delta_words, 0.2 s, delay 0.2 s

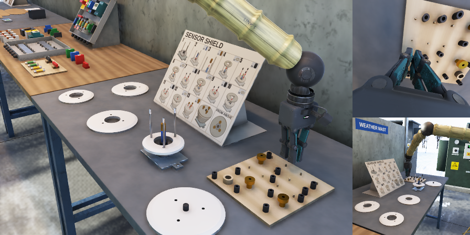R 306 497 817, 0 100 0, -89 0 -45, 7. Camera 555, 0 43 90, 100 0 0

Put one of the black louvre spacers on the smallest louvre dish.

R left 67 up 47 away 22 tipnear 1 ccw 19 close 7
